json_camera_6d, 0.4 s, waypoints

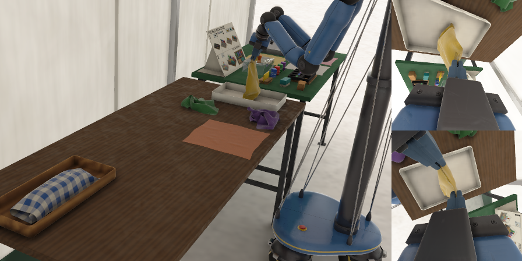R 323 -409 2467, -42 87 25, -79 -49 37, 3. L 297 -376 2389, -22 70 68, -92 -39 10, 2. Base. Camera 1632, 7 -92 -40
{"right": {"position": [0.323, -0.409, 2.467], "rotation": [-0.445, 0.037, -0.895, -0.788, -0.490, 0.372], "gripper": 0.003}, "left": {"position": [0.297, -0.376, 2.389], "rotation": [-0.336, 0.602, -0.724, -0.916, -0.388, 0.102], "gripper": 0.002}, "base": [0.000, 0.000, 0.000]}

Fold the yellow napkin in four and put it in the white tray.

{"right": {"position": [0.259, -0.403, 2.500], "rotation": [-0.444, 0.051, -0.894, -0.831, -0.397, 0.390], "gripper": 0.005}, "left": {"position": [0.232, -0.371, 2.421], "rotation": [-0.331, 0.589, -0.737, -0.935, -0.309, 0.173], "gripper": 0.000}, "base": [0.000, 0.001, 0.000]}
